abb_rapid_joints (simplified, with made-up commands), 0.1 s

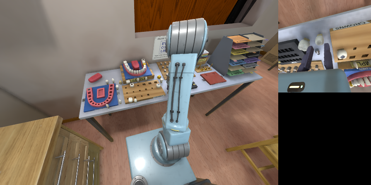R joints 5 25 -26 122 8 42 -55, 429 -182 984, 0 0 -100, 0 100 0, 31. Torso joints 552. Base. Head -14 51. Camera 14 166 1534, 61 -16 -78, -25 -97 0
MoveAbsJ [5.3,25.4,-26.2,122.0,7.7,42.4,-55.4], v10, fine, tool0;
g_MoveTo 30.6;
Set_torso [551.9];
Set_base [0.0,0.0,0.0];
Set_head [-14.4,51.0];

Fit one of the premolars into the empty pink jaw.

MoveAbsJ [5.5,25.7,-26.0,122.2,8.1,41.8,-55.5], v20, fine, tool0;
